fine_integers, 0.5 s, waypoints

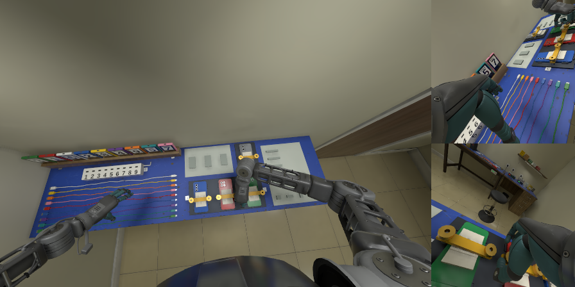R 216 -145 47, -1 1 -100, -97 23 1, 22, tips 17 21 107, 17 73 107, 6 43 74, -10 40 66. L 252 414 155, 0 0 -100, -82 57 0, 96, tips 15 12 123, 21 -106 124, 4 -106 125, -13 -107 122. Base. Head -9 69. Camera 215 -8 864, 36 -5 -93, -15 -99 0
21590,-14513,4672,-19426,24679,210,2166,1656,2134,10660,1694,7255,10728,640,4344,7402,-997,3990,6627,25224,41430,15548,14581,-27773,22,9600,1505,1199,12309,2111,-10566,12424,396,-10619,12530,-1254,-10690,12154,0,0,0,-1509,11990

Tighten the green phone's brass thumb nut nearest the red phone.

21368,-16954,4106,-22809,21690,157,2180,1653,2094,10664,1723,7326,10724,642,4373,7339,-999,3975,6636,25215,41421,15542,14579,-27772,23,9600,1504,1197,12309,2111,-10564,12424,395,-10617,12530,-1256,-10690,12154,1,13,2,-1528,11991
